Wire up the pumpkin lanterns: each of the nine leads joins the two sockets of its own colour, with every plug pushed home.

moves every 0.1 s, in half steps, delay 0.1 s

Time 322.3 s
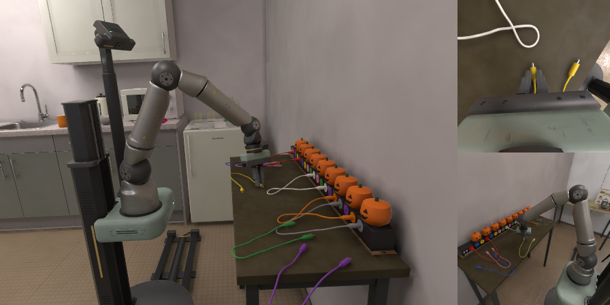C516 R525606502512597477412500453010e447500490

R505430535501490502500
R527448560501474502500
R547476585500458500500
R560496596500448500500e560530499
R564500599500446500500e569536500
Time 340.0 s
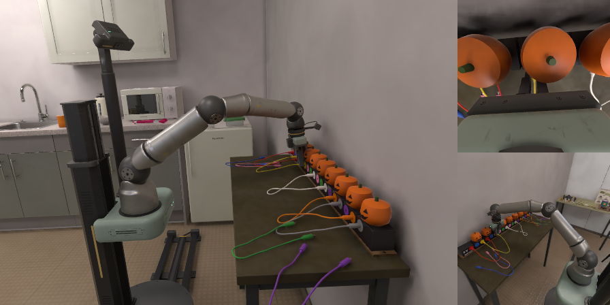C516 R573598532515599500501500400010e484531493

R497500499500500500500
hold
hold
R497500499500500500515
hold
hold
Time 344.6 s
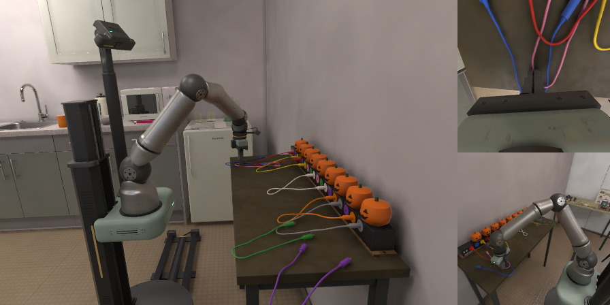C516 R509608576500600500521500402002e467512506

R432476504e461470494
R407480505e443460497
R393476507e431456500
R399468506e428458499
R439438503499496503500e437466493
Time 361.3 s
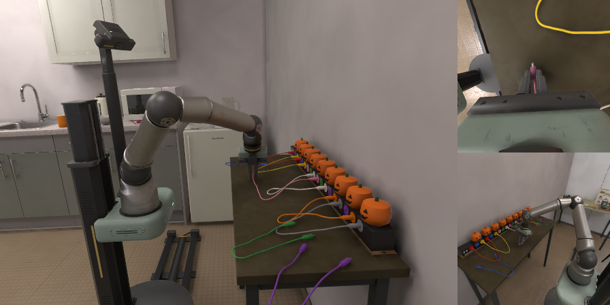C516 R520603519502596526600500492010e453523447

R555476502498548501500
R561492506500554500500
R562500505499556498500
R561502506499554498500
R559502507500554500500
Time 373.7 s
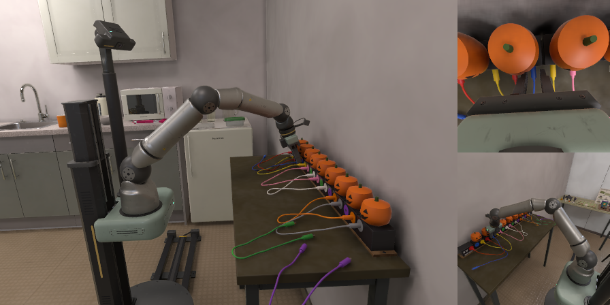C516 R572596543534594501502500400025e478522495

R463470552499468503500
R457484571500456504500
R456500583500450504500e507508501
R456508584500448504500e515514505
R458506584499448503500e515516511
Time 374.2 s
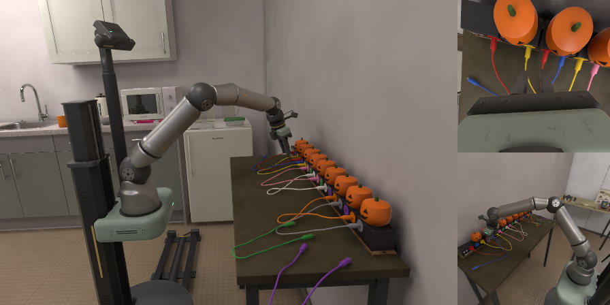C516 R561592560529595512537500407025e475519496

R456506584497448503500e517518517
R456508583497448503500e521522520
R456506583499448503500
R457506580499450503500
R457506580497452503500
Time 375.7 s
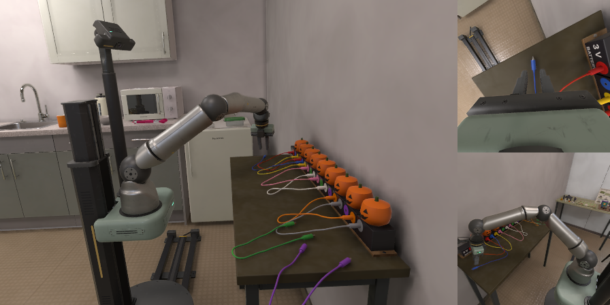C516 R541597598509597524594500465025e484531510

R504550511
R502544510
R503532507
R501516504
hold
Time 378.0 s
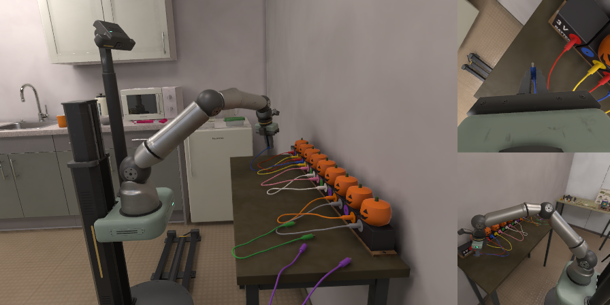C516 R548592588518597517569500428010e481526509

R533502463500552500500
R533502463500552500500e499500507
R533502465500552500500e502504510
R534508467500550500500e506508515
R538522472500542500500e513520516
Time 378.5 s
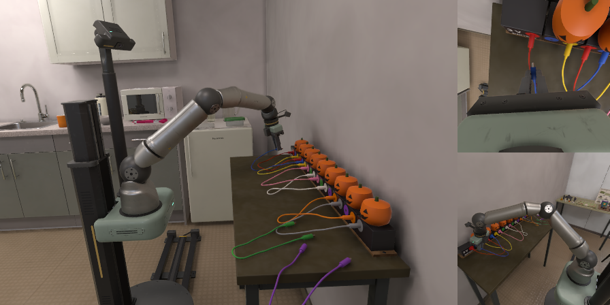C516 R557593579524597507525500403010e479525511

R543532478499532498500e520530518
R541530490499516498500
R533516497500504500500
R520506501
R506502500
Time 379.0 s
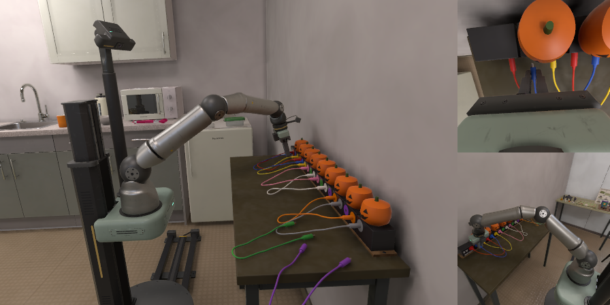C516 R568599574525597501501500400010e484532516

hold
hold
R507500501
R515500500
R519502499499500498500
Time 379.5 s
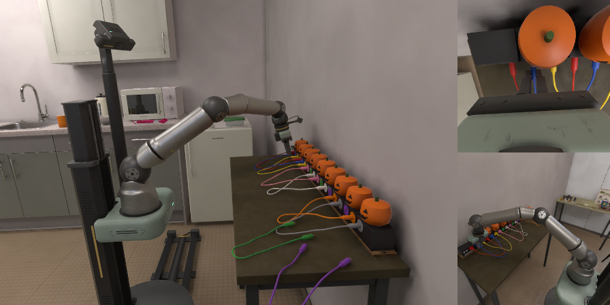C516 R569599574525597501502500400010e485533517

R523500497500500496500
R533500495499500492500
R538502493501500491500
R538502493
hold
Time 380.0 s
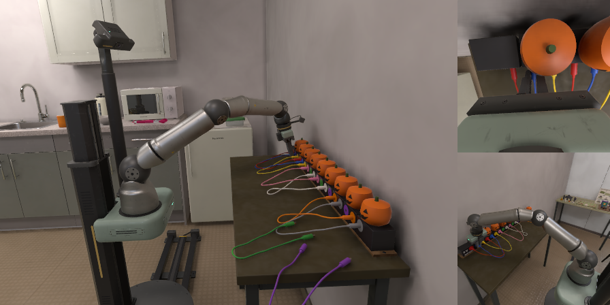C516 R572599574525597500502499400010e487537519

hold
hold
hold
R516500496500502494500
R502500499499502498500
R500500500
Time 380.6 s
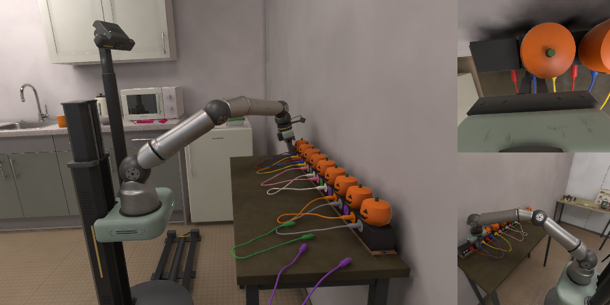C516 R572599574525597500502500400010e486536519

hold
hold
R499500498500500500515
hold
hold
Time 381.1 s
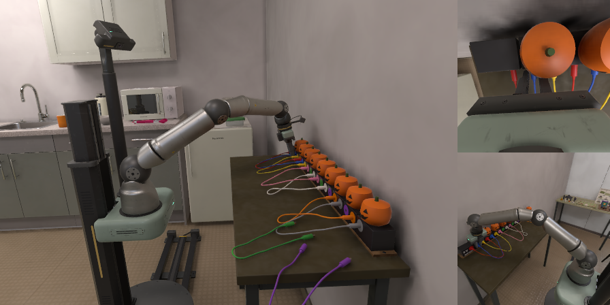C516 R572599574525597500501500400025e486536519

hold
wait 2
R496480500
R487460494
R475456465501496502500
R465468430500492504500
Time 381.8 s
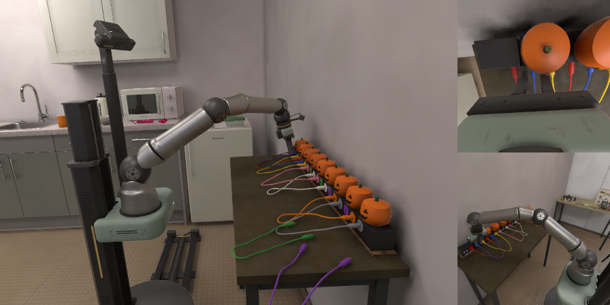C516 R571595574526597500501500400025e485533518

R459482402500490504500e463442409
R456496391500490504500e458446402
R457502382500490506500e454452408
R455502384500488506500e450460419
R455502384500488506500e448466424
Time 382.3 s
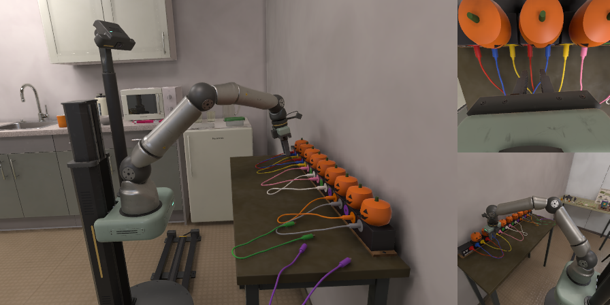C516 R560591548522598502510500401025e474518495

R455502384499490507500e448470430
R455502384499490507500e449472437
R455504384498488505500e446478440
R455504384498488505500
R457502383499490507500
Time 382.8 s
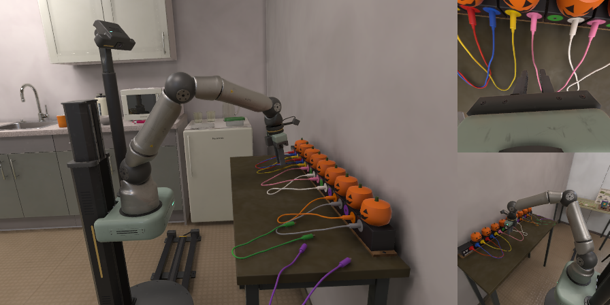C516 R548591516517599503521500402025e459510476

R457500383499490507500
R457502383498490505500e451492453
R455502384498488505500
R455504382499488507500
R457502383498490505500
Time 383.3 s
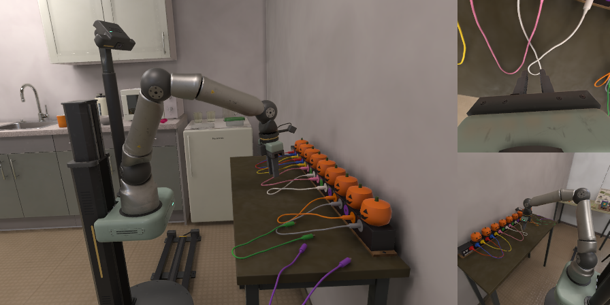C516 R536592484511599503531500405025e444507463

R457502383498490505500e458504459
R455502384498490505500e461510457
R457504383498490505500e465512460
R457502383498488505500e468512463
R457502383498488505500e470514463
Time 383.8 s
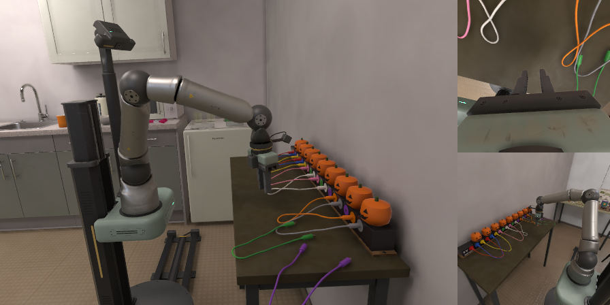C516 R524592452507600503541500409025e433508453

R455502384498490505500e472518464
R455502384496490506500e474522463
R459502387495490504500
R463502396497490503500
R470502419499492503500
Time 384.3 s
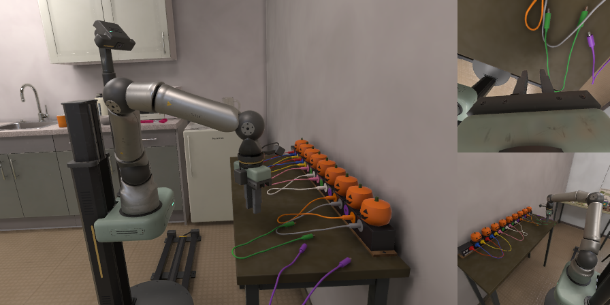C516 R512593420502600501550500413025e426513442

R478502446499494503500
R489500472
R497500493498500501500
hold
R501500502
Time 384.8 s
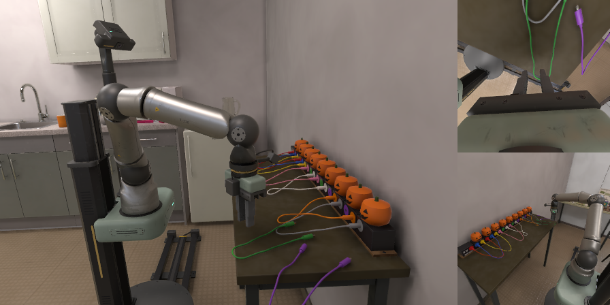C516 R507593407500600500554500416025e424516438

hold
hold
R503500501
hold
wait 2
R500518500500502500491
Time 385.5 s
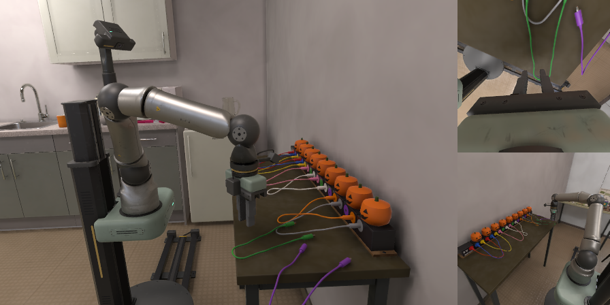C516 R507593407500600500554500416025e424516439

R497536499500504500500
R499552498
R500556500e505520481
R500550500
R500536500
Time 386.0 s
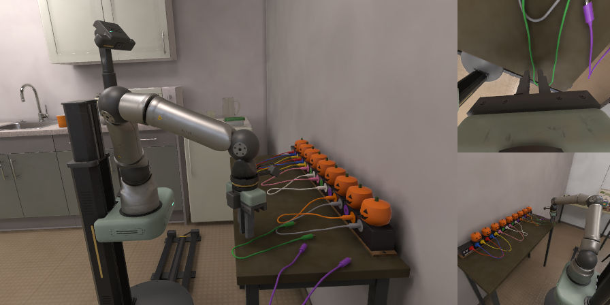C516 R507603407500600500552500415016e425519436

R501520502
hold
hold
hold
R500500500500500500484
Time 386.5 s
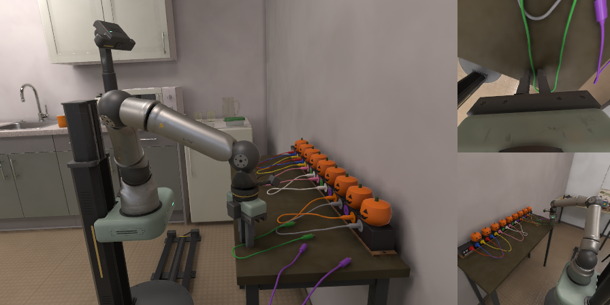C516 R507608407500600500552500415016e426521434

hold
hold
hold
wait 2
R485492495500502500500
R467486492500506500500
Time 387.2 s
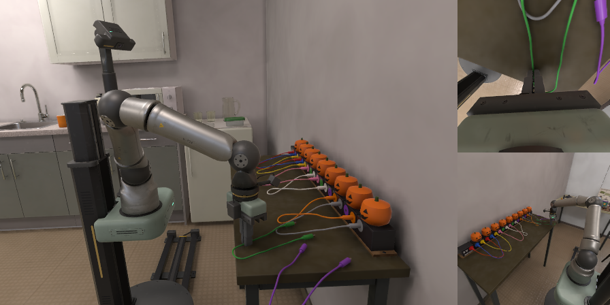C516 R507608407500600500552500415002e426521434

R442490491500512500500
R427498495500520500500
R430500520500534500500e455462533
R450500548501546502500e470458544
R476500570501552502500
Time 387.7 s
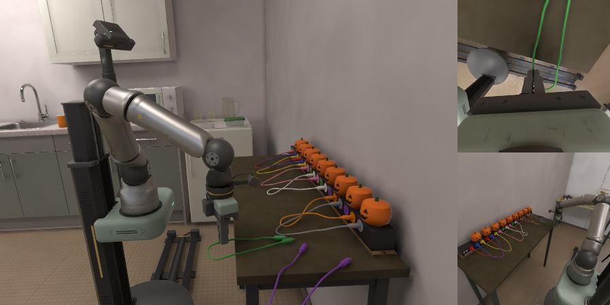C516 R491607409500600500533500406002e415513440

R496498581500552500500
R510498584500548500500
R519500585502546499500
R525500585502544499500
R527500584500540500500e524484538
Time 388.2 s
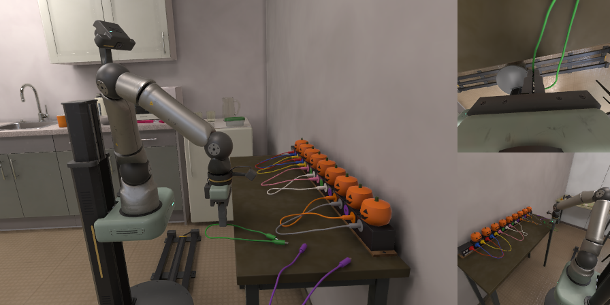C516 R492607431500600500486500401002e417503456

R529500583501538502500
R531500582502538499500
R533500582500536500500
R535500581500534500500
R537500580502532499500
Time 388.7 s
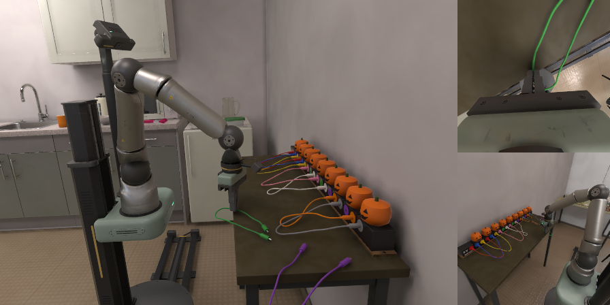C516 R500607454500600499453499412002e425499466

R535500581502530499500e528500517
R537500580500530500500e530502516
R537500580500530500500e533504519
R536500578500528500500e533504519
R534500575500526500500e535506516
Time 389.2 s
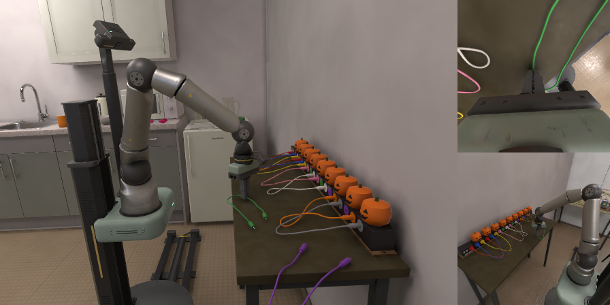C516 R510607476500600500429500429002e433499472

R529504562500522500500
R522506545502516499500
R512504523
R503502507
hold
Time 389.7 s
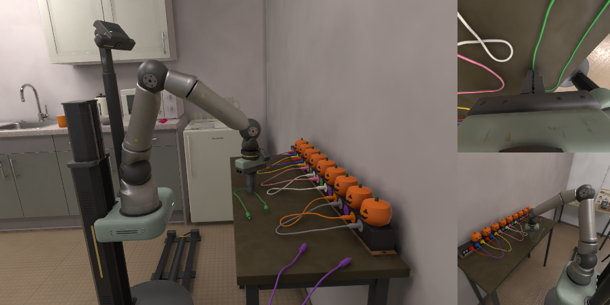C516 R516607488500600500420500440002e441500475

hold
R499500498500500500523
hold
R500500500
hold
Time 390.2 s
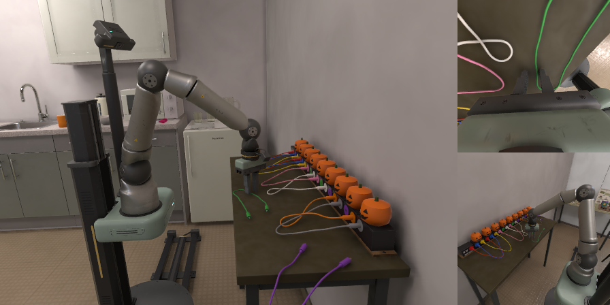C516 R516608488500600500420500440025e441500475

hold
hold
R500482500
R500462500
R500442500
R502430495498504501500
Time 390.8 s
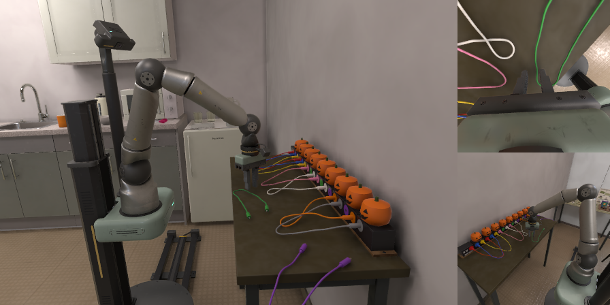C516 R516602488500600500420500440025e439499477

R510442470492514497500
R519466441488528492500
R525492419484538492500
R528506409479542491500e517510484
R526514410479540491500
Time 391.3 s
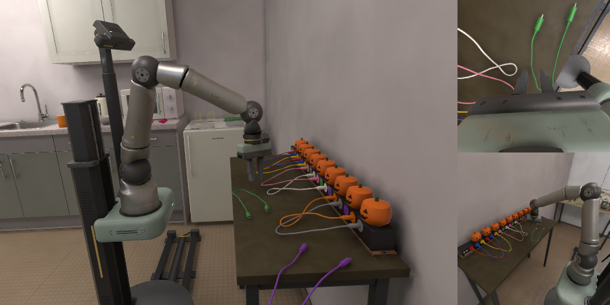C516 R520592474504599489408499460025e435497480

R522512416480538493500
R518508437485528495500
R511504459490518497500
R504502479493510499500
hold
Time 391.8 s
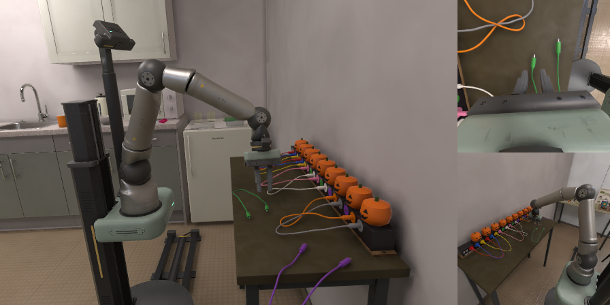C516 R525594457504597475401500486025e440500477

hold
hold
R500514496
R501532491
R502546488
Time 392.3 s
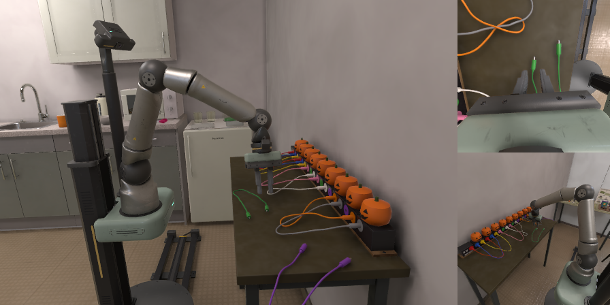C516 R525597456504596474401500487025e441500477

R504552488
R502544488
R501532491e512512482
hold
R499504498
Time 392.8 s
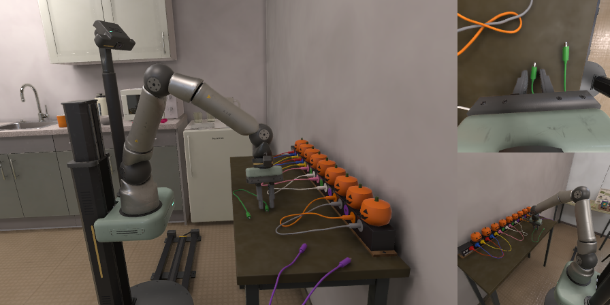C516 R526608453503597474401500487025e446504473

R500500500
hold
hold
hold
R500500500501500502475
hold
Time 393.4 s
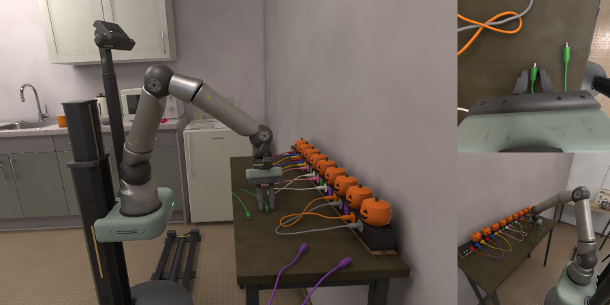C516 R526608453504596474401500487025e446504472

hold
hold
hold
hold
R500478506
R499454513
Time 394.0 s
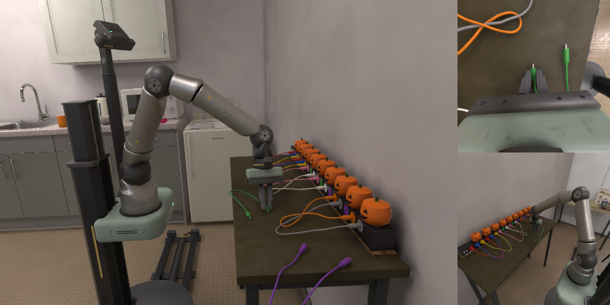C516 R526607453503597474401499487010e447504472

R504434526500492500500
R515430542502482499500
R529450557500466500500
R542480567500452500500
R553498572500446500500
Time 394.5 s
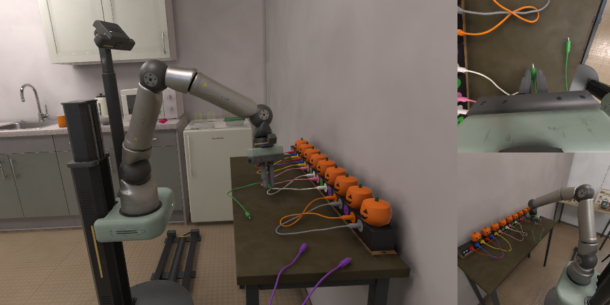C516 R530592464508597475405500468010e442500477

R553500572500444500500e524514490
R551500572500444500500e527516487
R550500570502444499500
R551502572502444499500
R551502572499446498500
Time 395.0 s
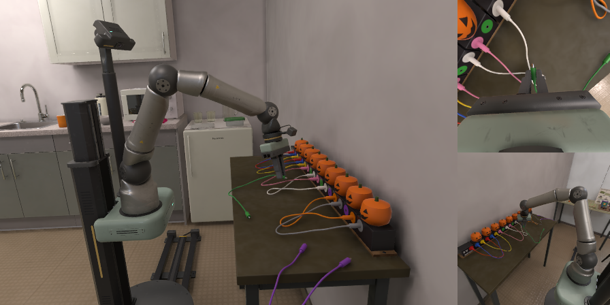C516 R544592484519597483435500424010e449504476

R550500575499446498500
R549500573500444500500
R549502573502444499500e547538488
R550506570502446499500e551544488
R550520555500456500500
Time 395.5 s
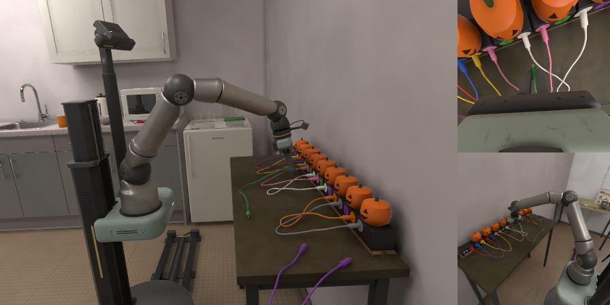C516 R558593504525597495482500402010e460512474

R551534542500470500500
R548530522500484500500
R537518507
R522508500
hold
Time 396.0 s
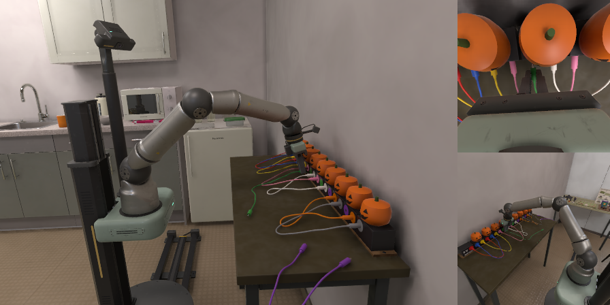C516 R570599511525597500502500400010e474523475

hold
hold
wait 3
R497498499
hold
R500500500
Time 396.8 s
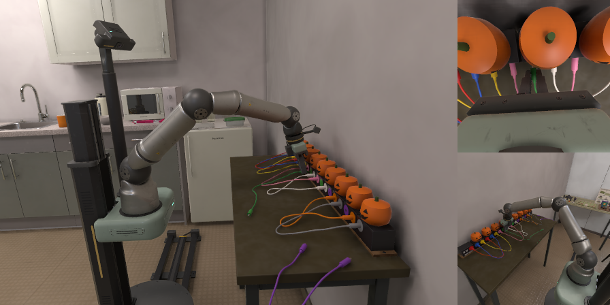C516 R570599511525597500502500400010e474524475

hold
R503500501
R509500501
R515502500501500497500
R517502500
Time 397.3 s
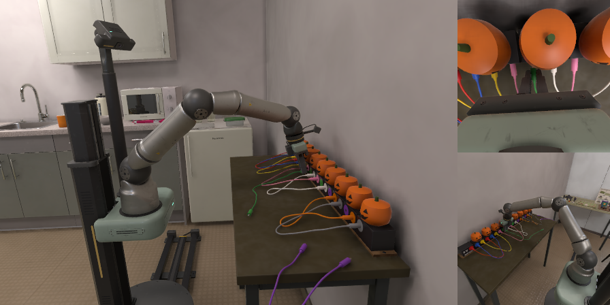C516 R571599511525597500501500400010e475524476

R522500500500500496500
R530500501500500494500
R535502501499500492500
R535502501
hold
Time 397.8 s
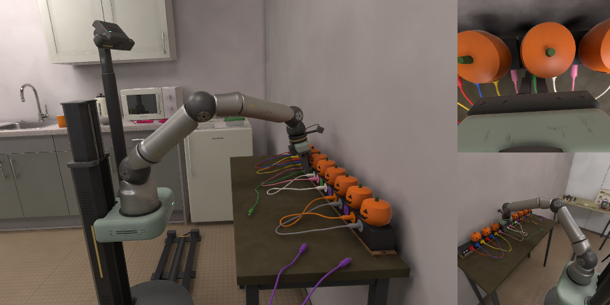C516 R574599511525597500501500400010e477526477

R528502500
R528502500503500490500
hold
hold
R513500501500500496500
R502500499501500497500
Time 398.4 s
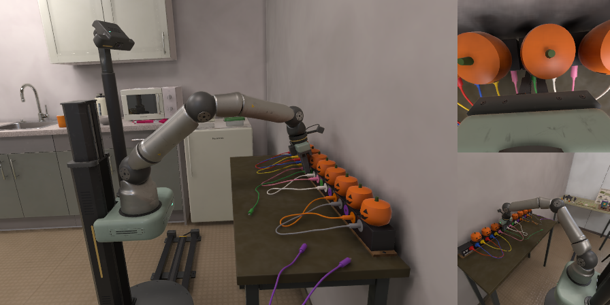C516 R574599511526597500502500400010e477527477

R500500500
R500500500500500500500e501504493
hold
hold
R498500501500500500515
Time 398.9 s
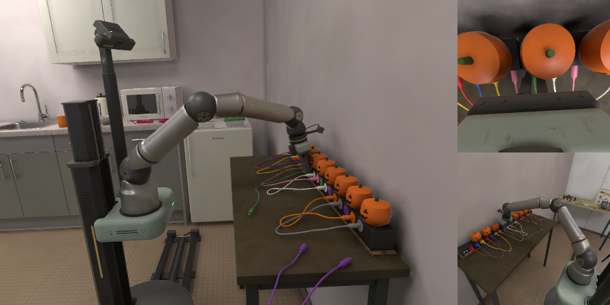C516 R574599511526597501502500400010e477526476

hold
hold
hold
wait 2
R496480500
R487460494500502500500
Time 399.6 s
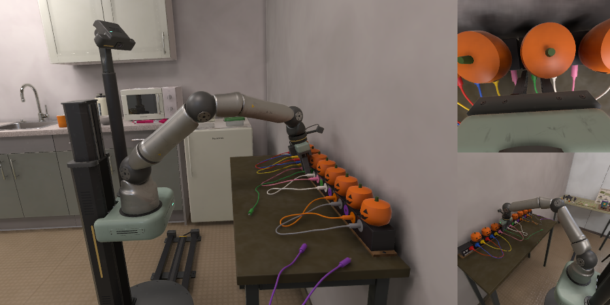C516 R573599512526597501502500400025e476526476

R467454477500518500500
R450462456500536500500
R440474442500546500500
R438488437500552500500
R436494433501554502500e444458499
